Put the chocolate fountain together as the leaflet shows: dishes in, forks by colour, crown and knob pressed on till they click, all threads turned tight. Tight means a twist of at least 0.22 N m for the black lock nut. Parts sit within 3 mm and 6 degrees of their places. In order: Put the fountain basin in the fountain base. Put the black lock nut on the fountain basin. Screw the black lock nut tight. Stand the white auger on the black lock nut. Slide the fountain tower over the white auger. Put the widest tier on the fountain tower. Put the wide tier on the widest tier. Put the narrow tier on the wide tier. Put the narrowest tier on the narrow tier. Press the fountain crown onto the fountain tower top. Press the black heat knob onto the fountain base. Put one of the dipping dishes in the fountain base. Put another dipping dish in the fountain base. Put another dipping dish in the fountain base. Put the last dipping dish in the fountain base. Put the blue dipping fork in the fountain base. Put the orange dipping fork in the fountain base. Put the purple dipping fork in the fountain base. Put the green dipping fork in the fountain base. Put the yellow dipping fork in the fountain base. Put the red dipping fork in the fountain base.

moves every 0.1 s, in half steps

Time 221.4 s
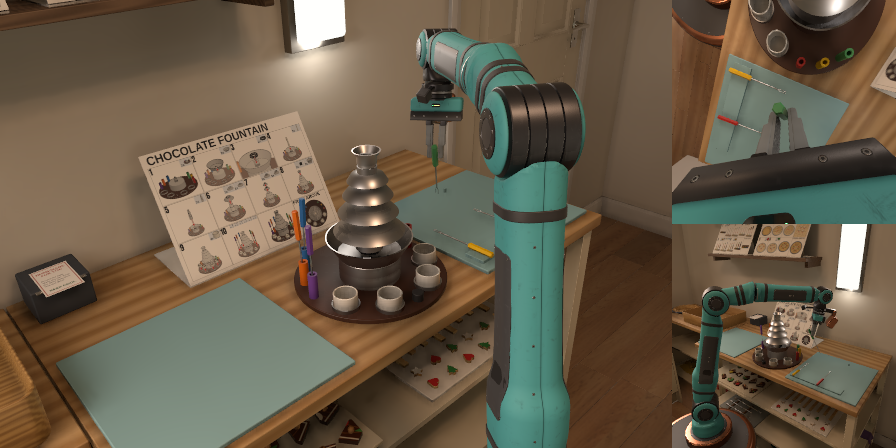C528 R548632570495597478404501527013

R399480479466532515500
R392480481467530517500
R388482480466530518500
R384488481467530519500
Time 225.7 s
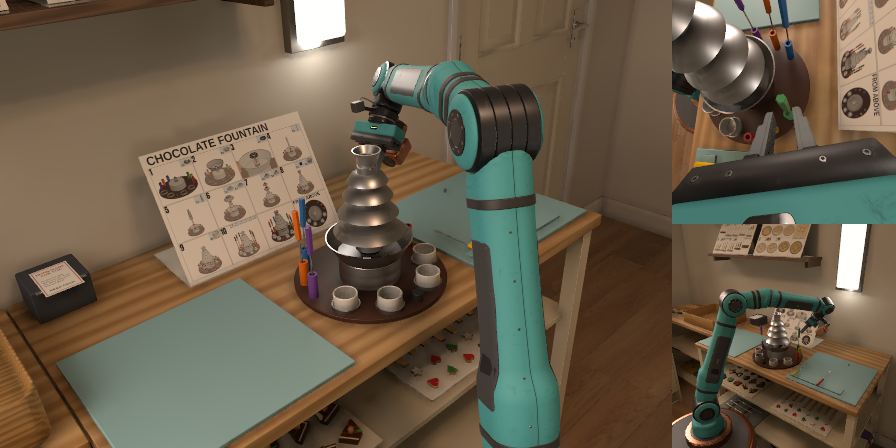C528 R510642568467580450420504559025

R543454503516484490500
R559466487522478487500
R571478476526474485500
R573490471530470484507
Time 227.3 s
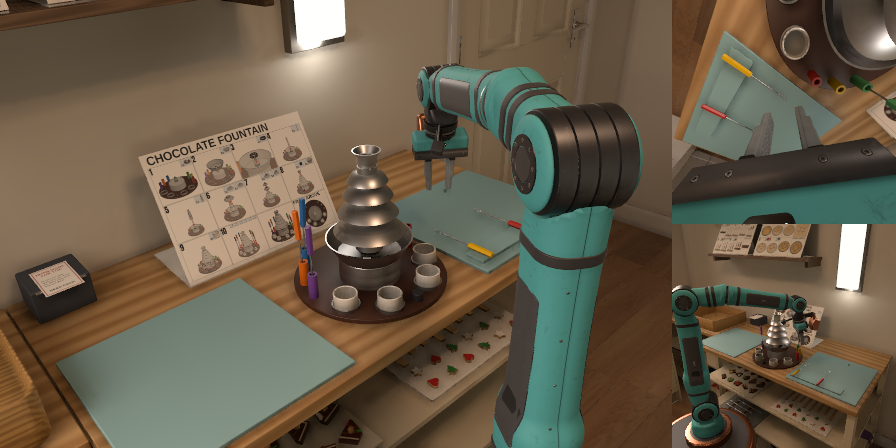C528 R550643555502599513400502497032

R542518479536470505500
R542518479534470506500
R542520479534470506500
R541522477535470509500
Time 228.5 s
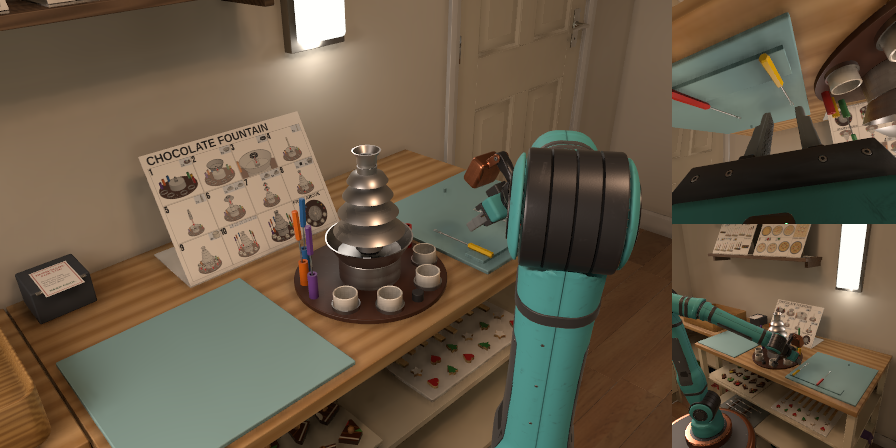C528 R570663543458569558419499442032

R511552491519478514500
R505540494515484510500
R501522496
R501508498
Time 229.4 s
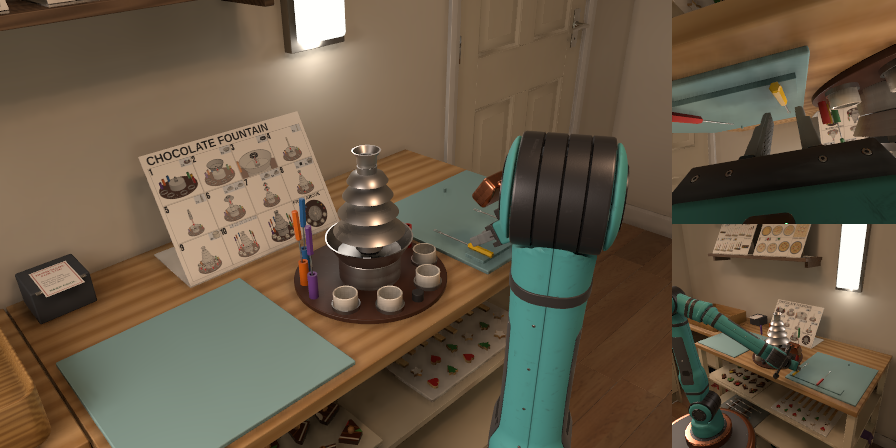C528 R571671543449562560424500435032

R500526497
R500524497
R501516498
R501510498
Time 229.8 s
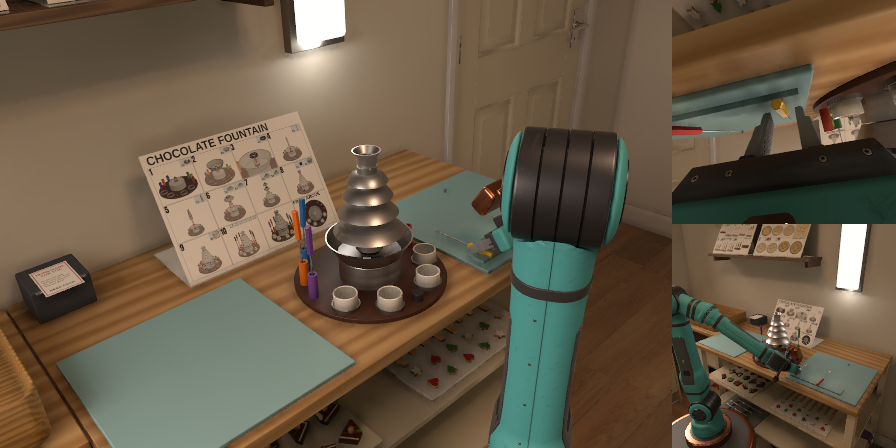C528 R571675543449562560424500435032

hold
R500502497
hold
R500498497500500500475
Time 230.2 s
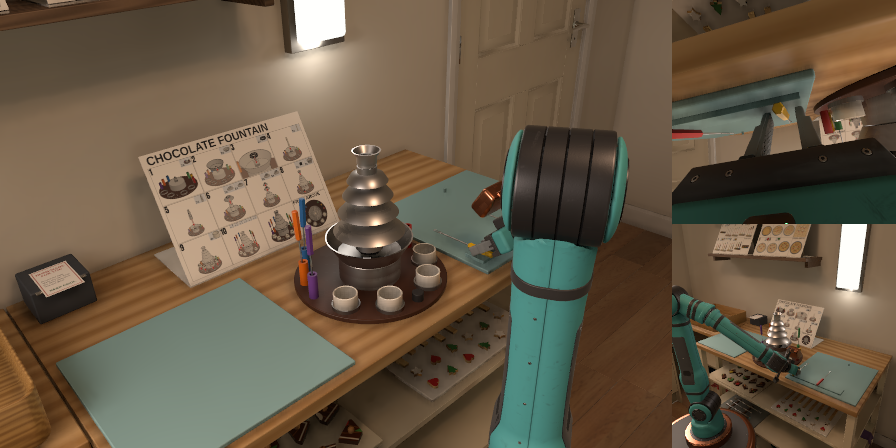C528 R571676543449562560424500435032

hold
hold
R501498498
R501486498
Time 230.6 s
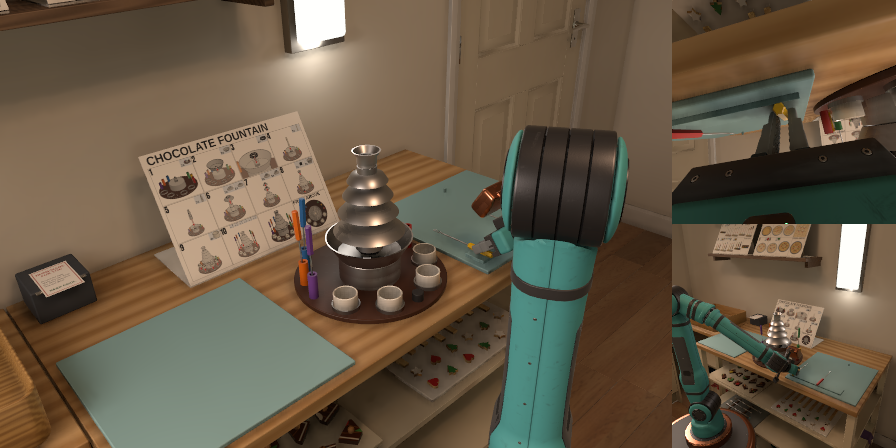C528 R571676543449562560424500435013

R501466498498502499500
R501444498493508496500
R500428500484516488500
R496424502478524483500
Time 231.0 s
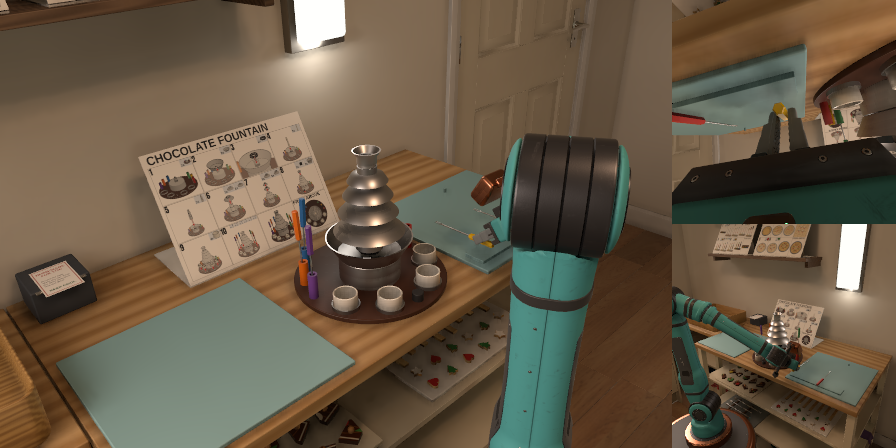C528 R571669543453566559422499438013

R492428503473530479500
R489434506472530481500
R485440508470530482500
R484444510471532485500
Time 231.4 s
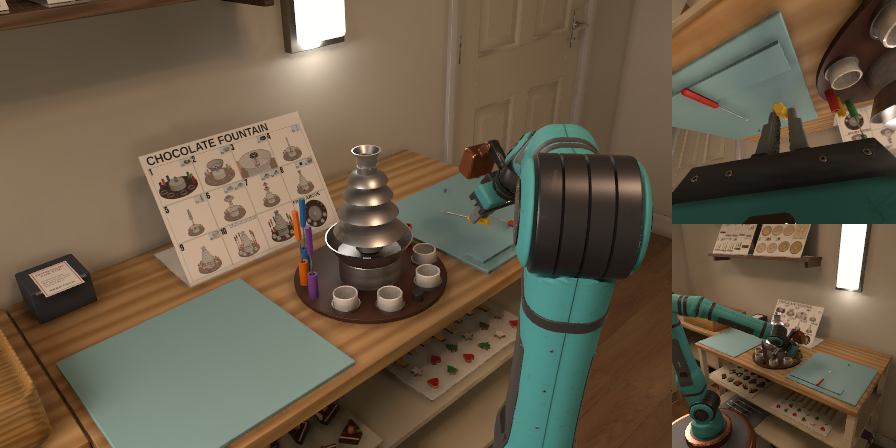C528 R569657544472580552412499453013

R481450510471532485500
R478454510469532487500
R474458509467530490500
R471460509465530491500
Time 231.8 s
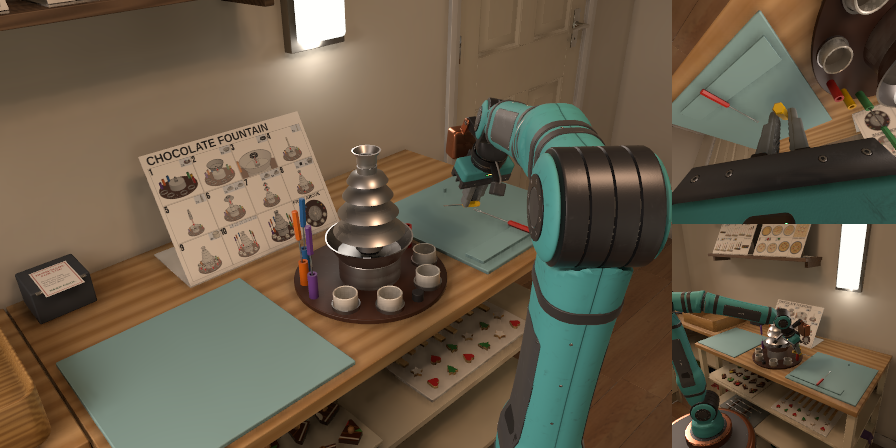C528 R564649546488591539404500471013

R470462511464530493500
R468464509466530494500
R467466511464530495500
R465468510466530497500
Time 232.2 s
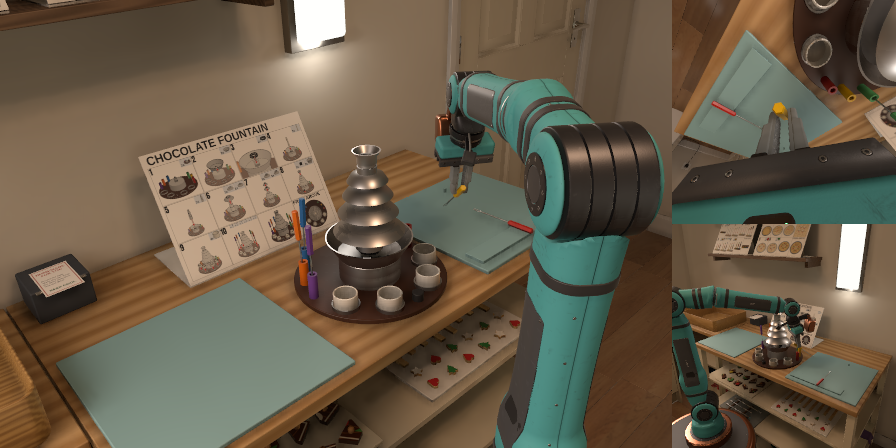C528 R559642548498598520401500490013

R462470510464530498500
R460470510465530501500
R457470510463530503500
R455472512464530505500
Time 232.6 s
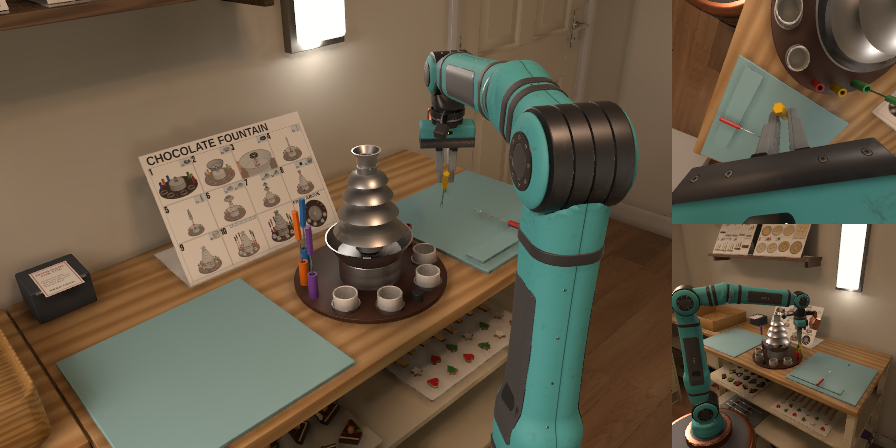C528 R552637550500600498400500509013

R454472513465530507500
R451474513464530508500
R449474514465530510500
R446474517465530512500
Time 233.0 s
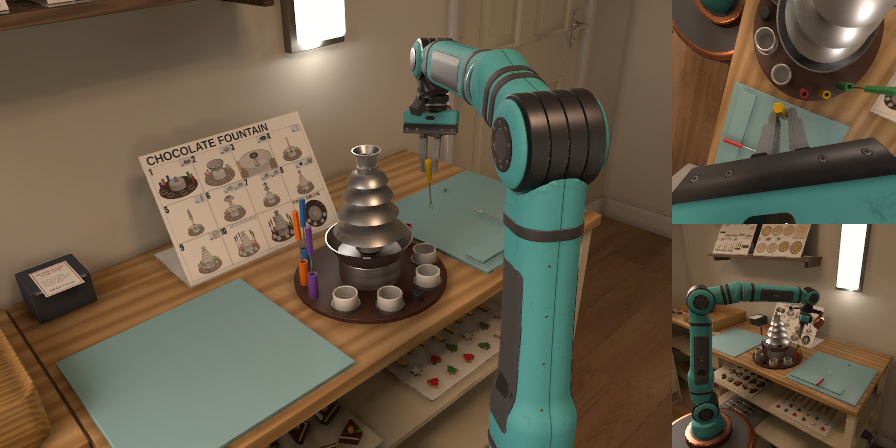C528 R543633553494597477404500528013

R443474517467530514500
R439476521467530517500
R435480523467532517500
R434486525470530516500
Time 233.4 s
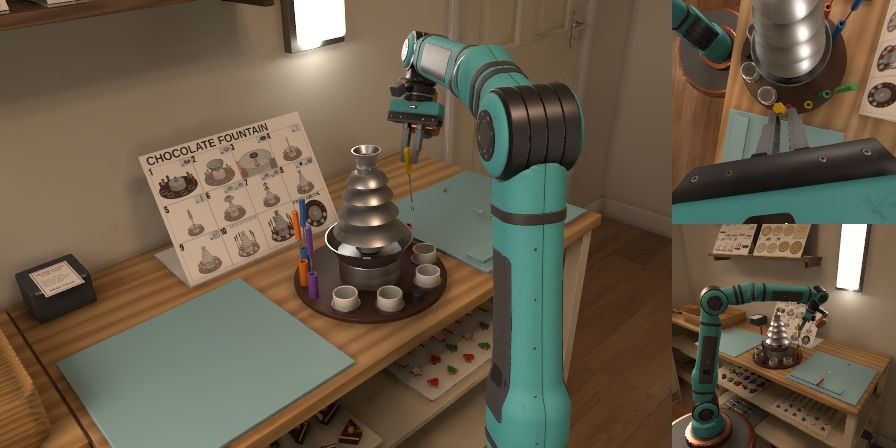C528 R532629557480590461411500546013

R437496524473526516500
R447506518478522516500
R464518511484518513500
R480518504489512509500
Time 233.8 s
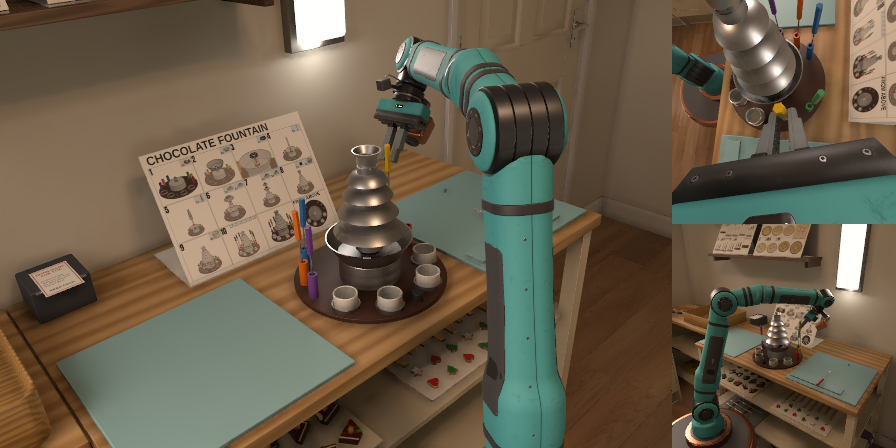C528 R523629561467582452418500557013

R492512501
R498502499
hold
hold
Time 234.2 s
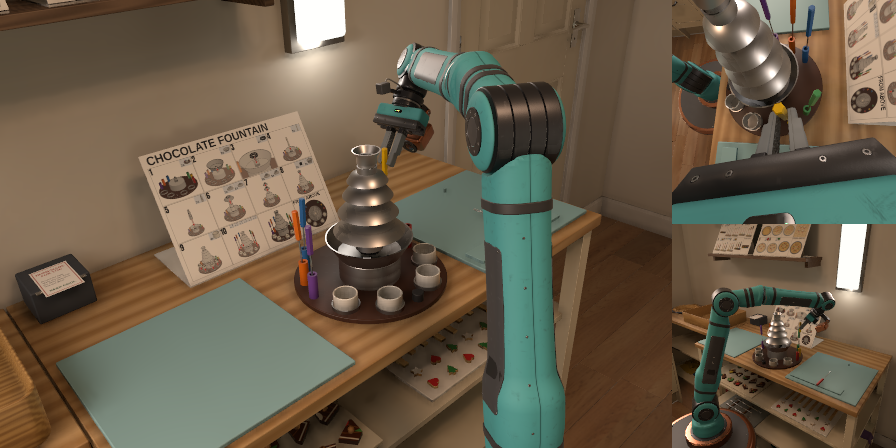C528 R521632562463579451420500560013

hold
R500504497
R500512497
R500520497
R500526497
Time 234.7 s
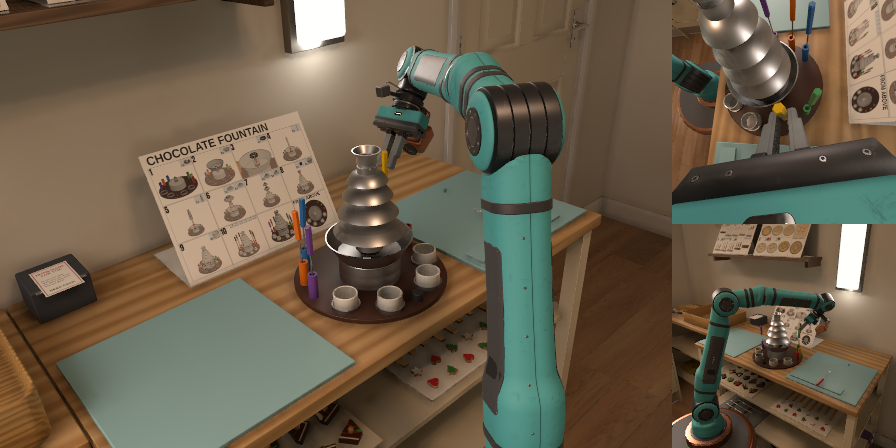C528 R521634562463579451420500560013

R498536499498500499500
R496544502498500496500
R495550503497500495500
R494550500
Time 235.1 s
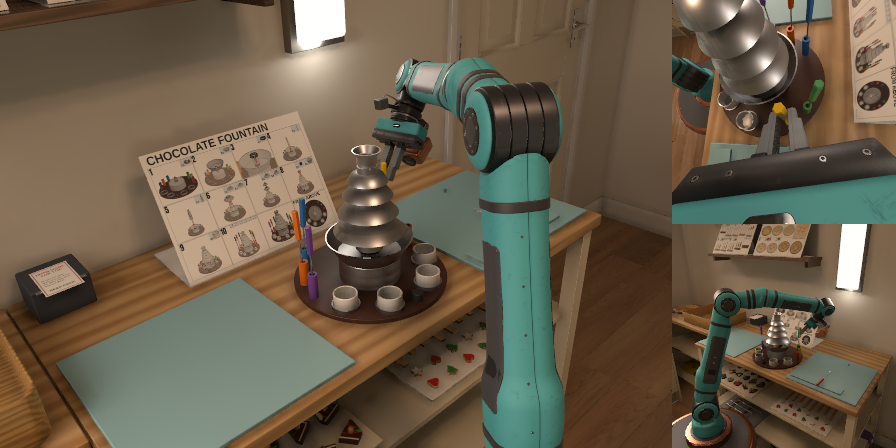C528 R521642562464579450420502560013

R497540500498500496500
R498526499
R500512497
hold
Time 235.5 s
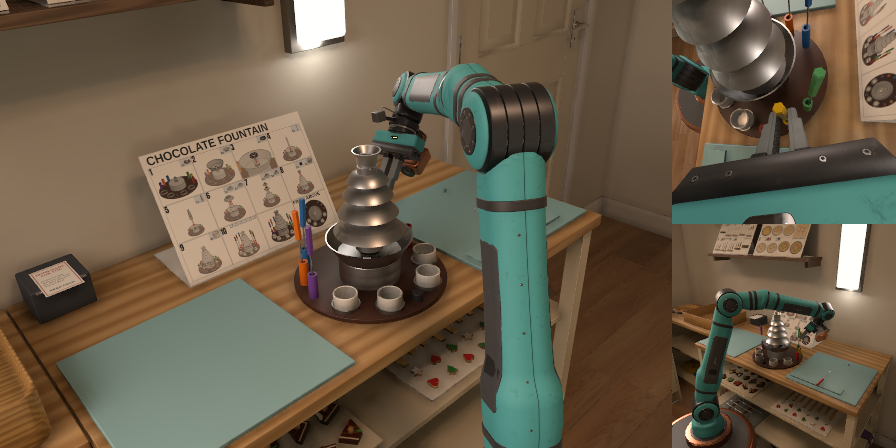C528 R520647563466579449420504560013

hold
R500498497
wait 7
R500498497500500500512
hold
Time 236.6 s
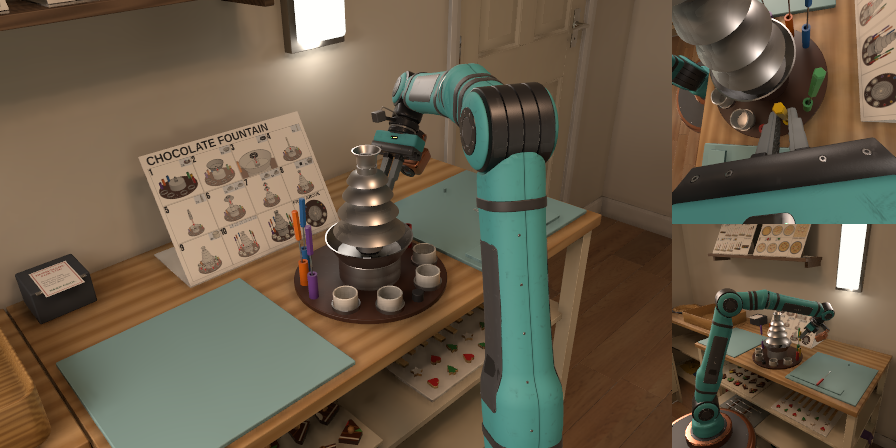C528 R520647563466579449420504560019

hold
hold
R503492500
R509480511
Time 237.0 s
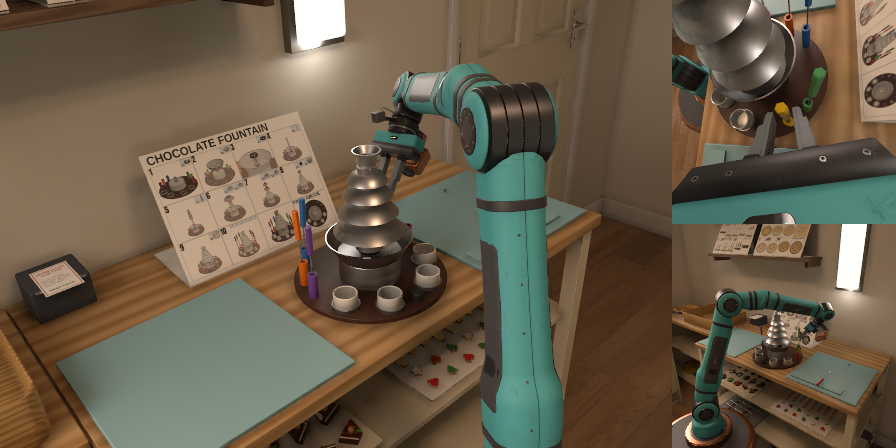C528 R520647563466579449420504560025

R517464520
R524450524504496498500
R534446522510490495500
R555452513516482490500
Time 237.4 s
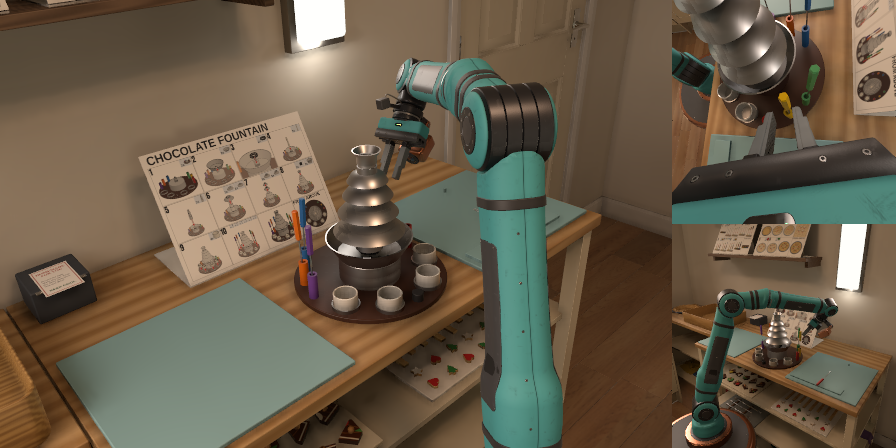C528 R524640567468580450419504558025

R574464506520476486507
R588480499523470486500
R590492496526468485500
R588502497530466486500
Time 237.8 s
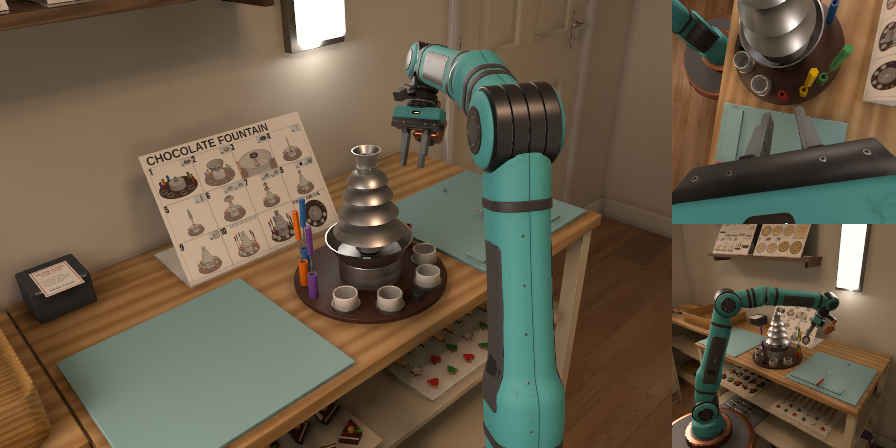C528 R538636568482589457411504545032

R585506497532468488500
R579510497530468489500
R576512497530468489500
R574514498531466492500
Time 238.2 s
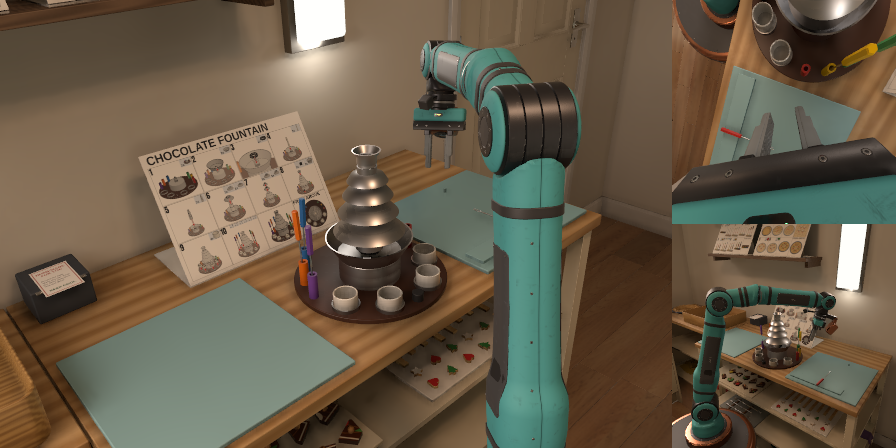C528 R553638568495596472404503527032

R571514498532466493500
R568514498534466495500
R565516498534466498500
R564516497533468499500
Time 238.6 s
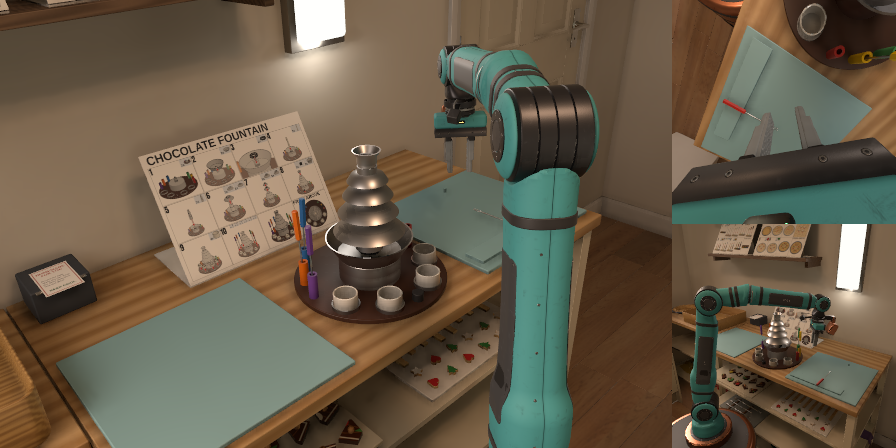C528 R565641568502600491400502506032

R562518498533468502500
R561520497533468502500
R559520499534466503500
R558522497533468505500
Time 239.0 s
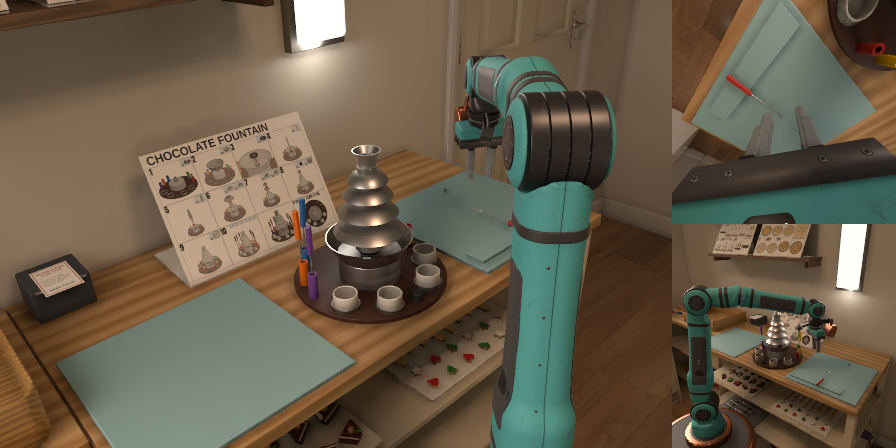C528 R576645568500599511401501486032

R558524497532468506500
R556528496530468508500
R556530496531468511500
R554534496529468512500
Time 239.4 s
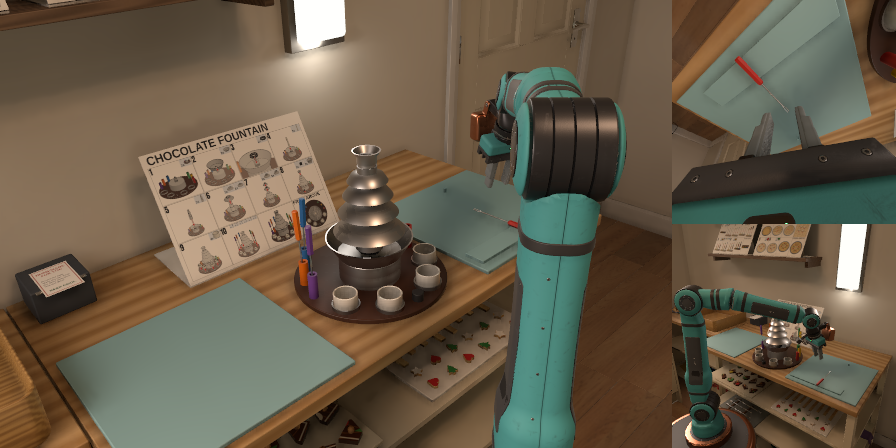C528 R586650568491595529406501467032

R554538496528468514500
R549544495528468514500
R548552494528468516500
R539562494525468517500
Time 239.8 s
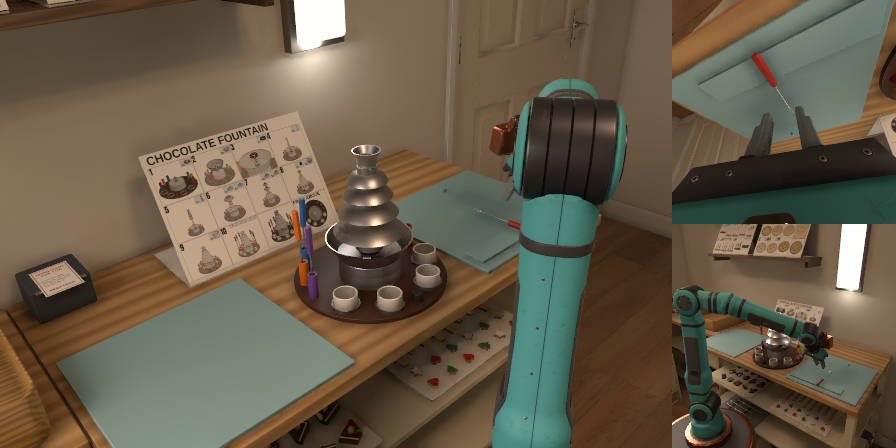C528 R595658568475588541414500448032

R530566496522472517500
R517560499518478513500
R508546497513484509500
R503524497
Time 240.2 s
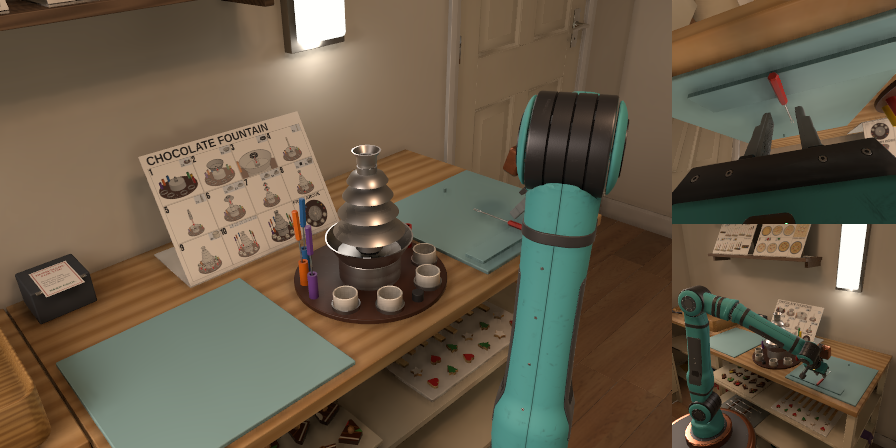C528 R599669567461579547423500436032

R501510496
hold
hold
hold
R498508499
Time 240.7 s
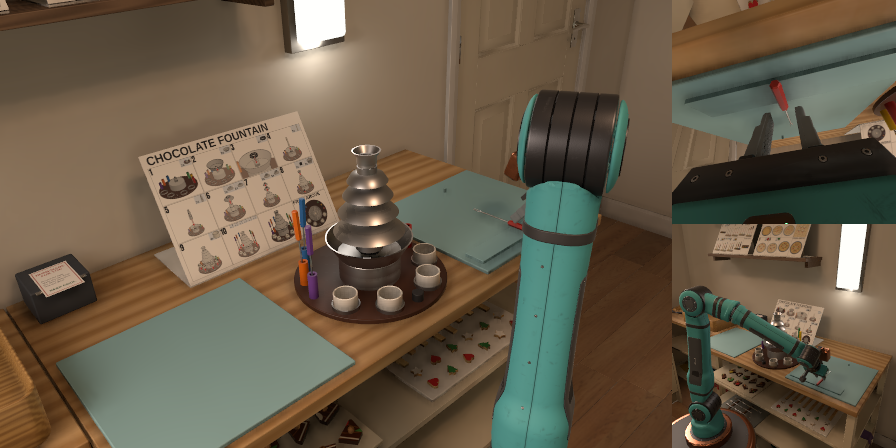C528 R599671567460579547424500435032

R498518499
R498526499
R500524497
R500518497
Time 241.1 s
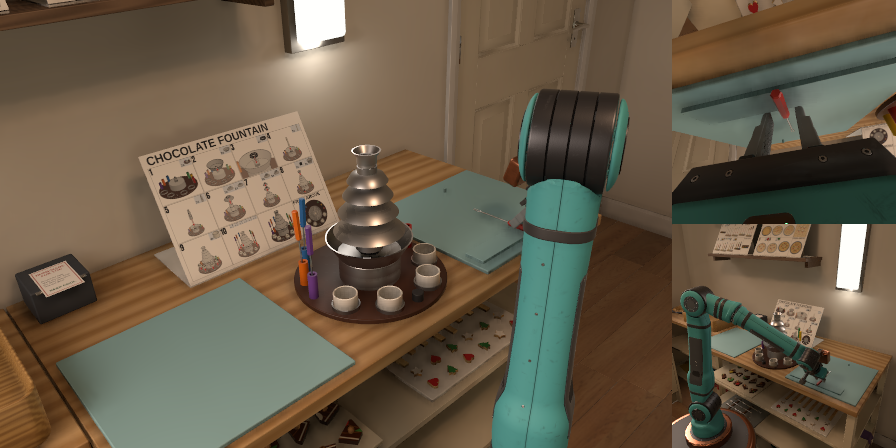C528 R599675567460579547424500435032

R500510497
R501504498
hold
hold
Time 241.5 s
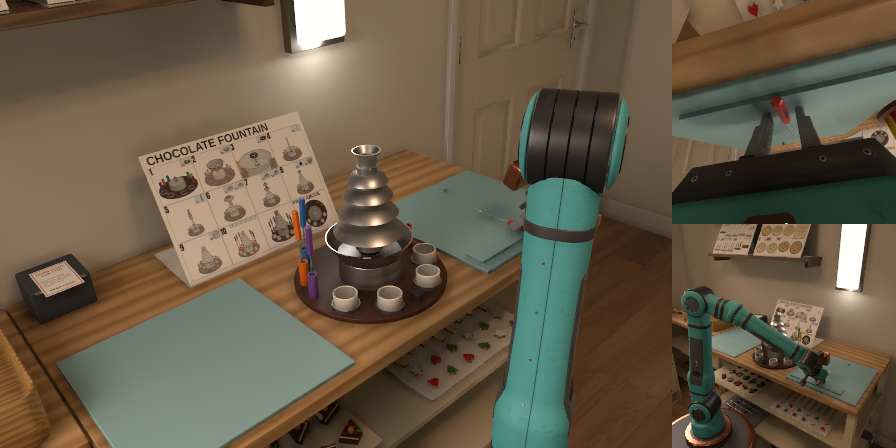C528 R599677567460579547424500435032

R500498497500500500475
hold
hold
hold
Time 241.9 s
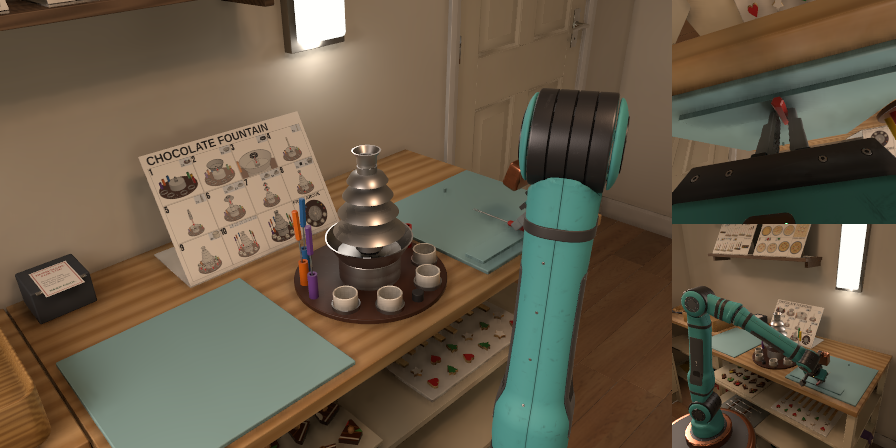C528 R599677567460579547424500435013

R501486498
R501466498498500499500
R500444497494506495500
R498432496487516491500
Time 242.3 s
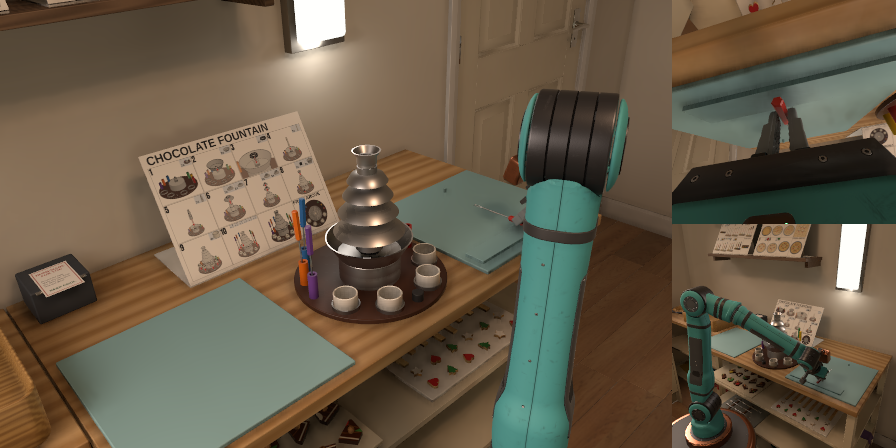C528 R599672567461580546423500436013

R495426493481526486500
R492428493478530483500
R485434493475532483500
R479442490473532485500
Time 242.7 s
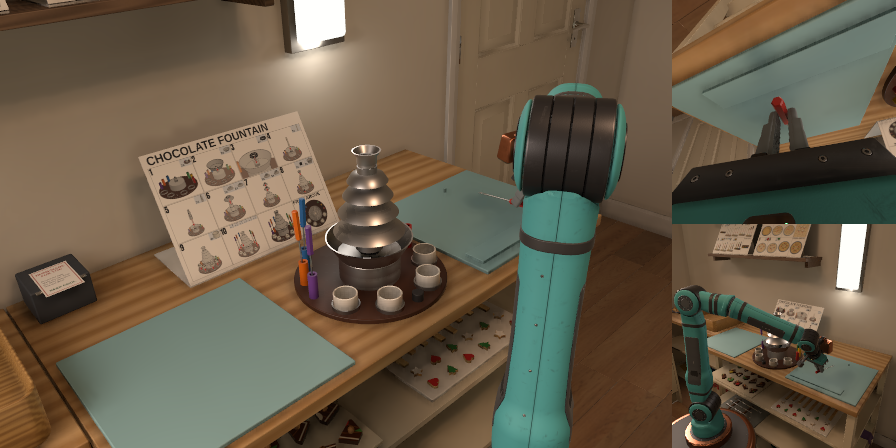C528 R597660567476589540414499450013

R475448489472532486500
R472452489472532486500
R469454489471532488500
R467458490471532491500
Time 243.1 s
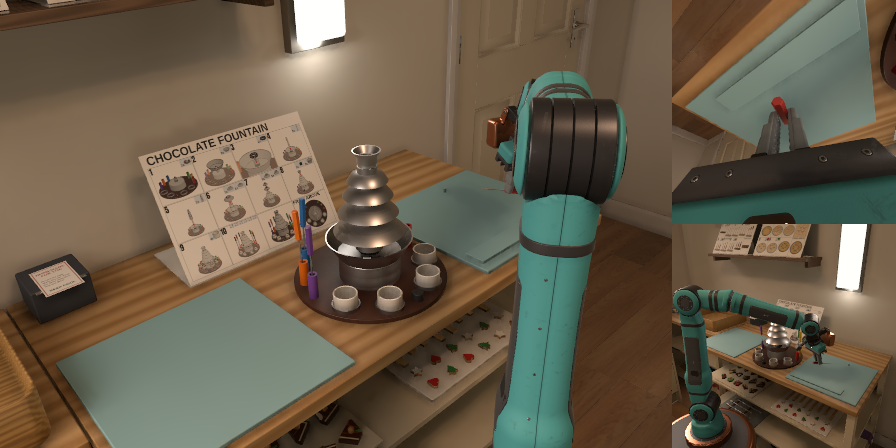C528 R593652565491596527405500468013

R465460488470532492500
R464464487471532494500
R462466486470532495500
R459468486469532497500
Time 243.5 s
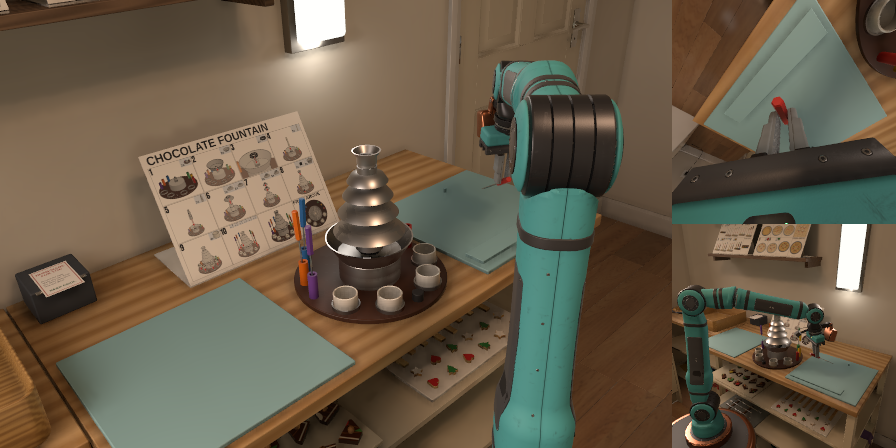C528 R586645563499600510401500488013

R459468486469532499500
R456472486467532501500
R455472485469530502500
R454472486468530504500
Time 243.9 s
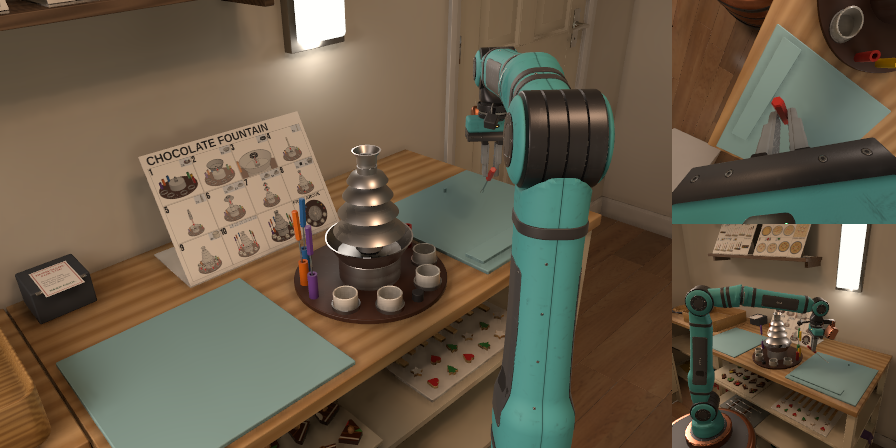C528 R578640561499600490400500508013

R454474486468532507500
R451474487469532508500
R451476487469532508500
R448474487470532511500
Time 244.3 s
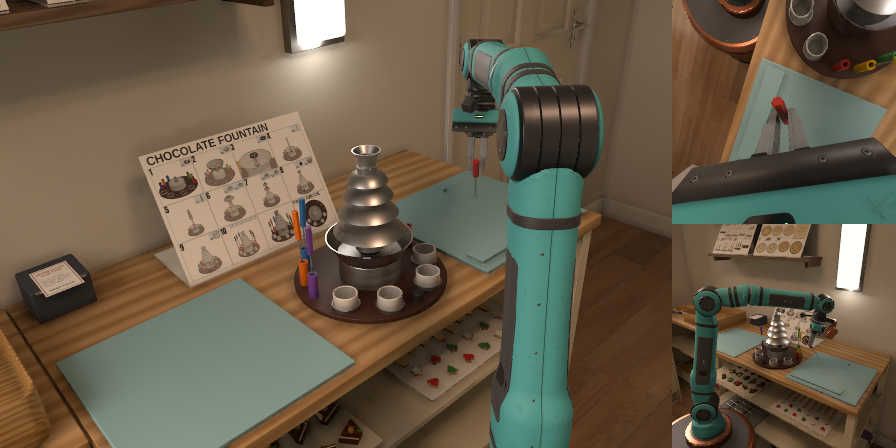C528 R571636559493596474403500525013

R445476487470532514500
R444476488471532515500
R441478489471532515500
R438478489473532516500
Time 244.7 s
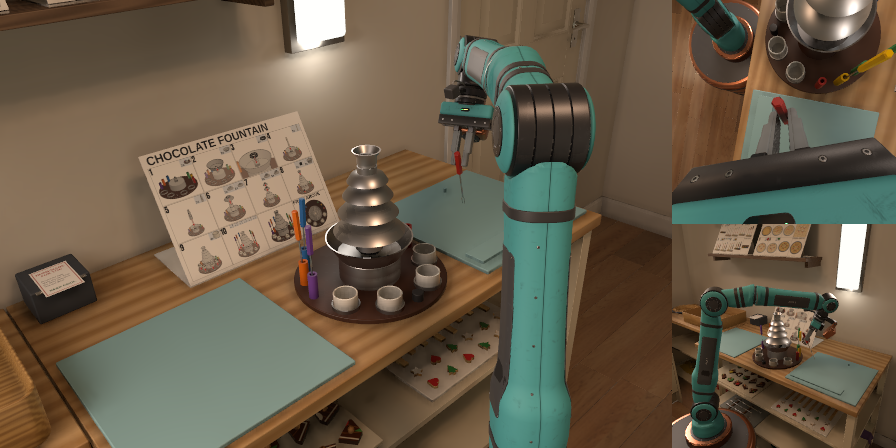C528 R560632557478588459411500546013

R437480490474532517500
R435480489475532520500
R433482489475532520500
R428486491476532522500
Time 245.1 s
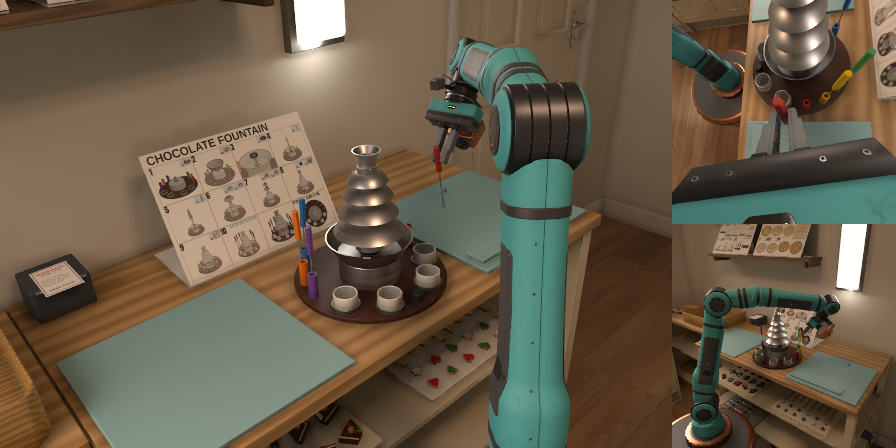C528 R548629556461578451422501563013

R427492492479530521500
R430500492482528521500
R441510494486524519500
R461518496488520516500
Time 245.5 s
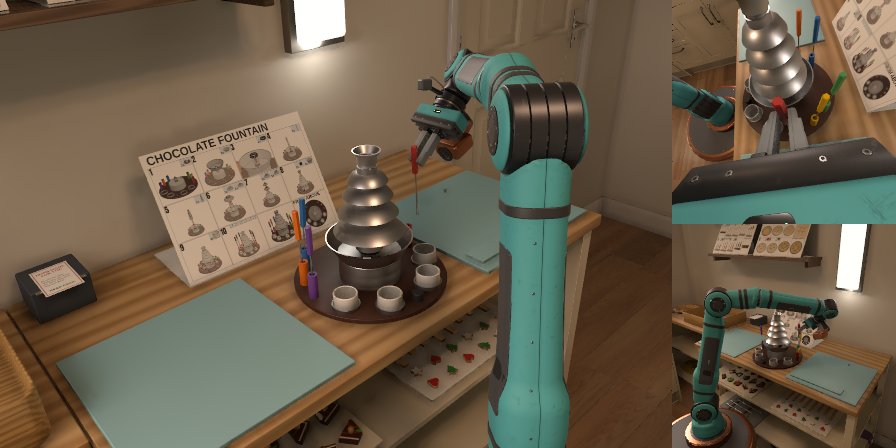C528 R537629555446567450433501574013

R479518497494514510500
R491512498498508506500
hold
hold
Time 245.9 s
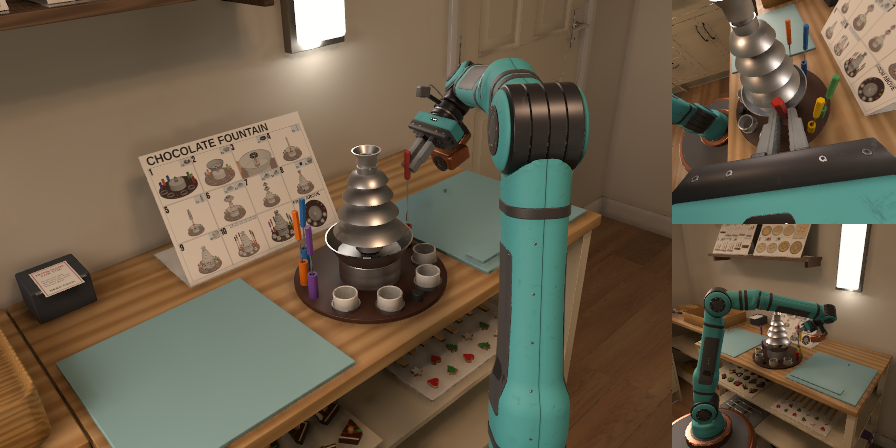C528 R533632555438562452439500579013

hold
R501504498
R500512497
R501520496
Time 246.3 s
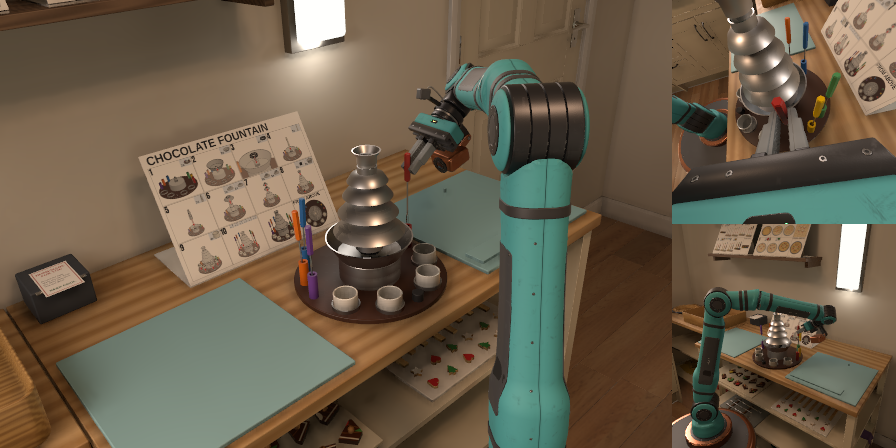C528 R533633555438562452439500579013

R501526496
R502536494502500501500
R502546494503500503500
R504550493505500504500
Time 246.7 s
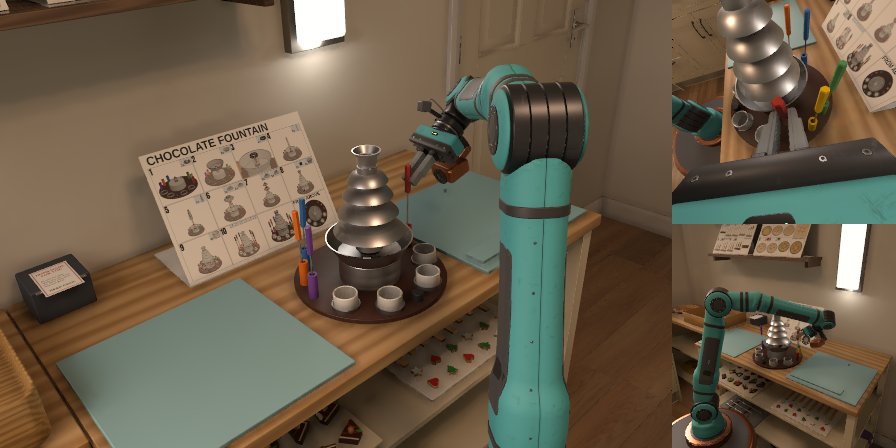C528 R533640554437561452439498579013

R505548491506500502500
R504538493
R504526495
R503514497502500501500
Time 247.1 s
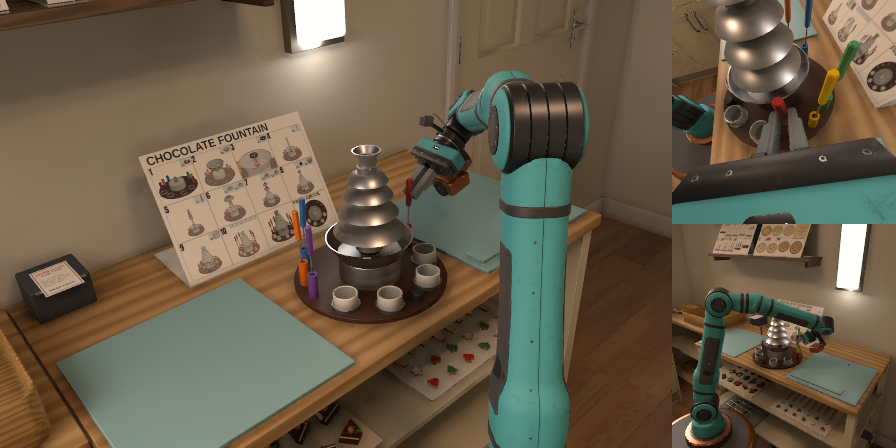C528 R534648553436562454439496579013

hold
hold
hold
R500498497
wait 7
R500498497500500500513
hold
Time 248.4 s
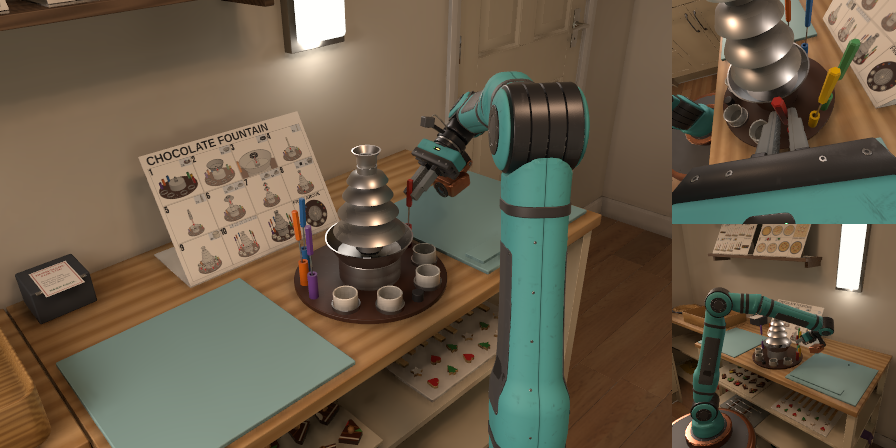C528 R534648553436561454439496579019

hold
hold
hold
R509490502
R519480511
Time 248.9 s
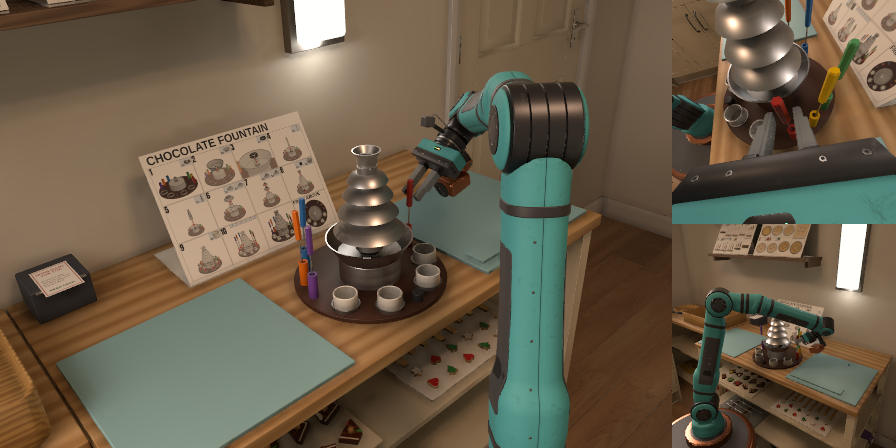C528 R534648554436561454439496579026

R527468518501500498500
R528458519504500495500
R527448515509498489500
R524434512514498481540
